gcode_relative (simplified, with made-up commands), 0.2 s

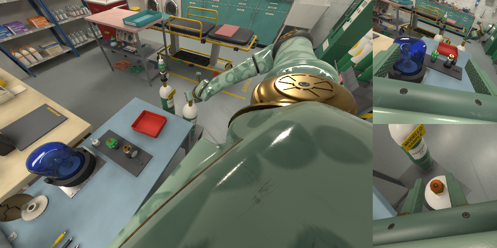R 418 -505 73, 61 -32 -72, -47 -88 0, 36. L 426 266 238, 41 -91 -7, -91 -42 4, 110. Base. Camera 89 -56 574, 36 -45 -82, -78 -63 0

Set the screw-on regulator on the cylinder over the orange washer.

T1 G91 G1 X-2.3 Y0.9 Z8.6
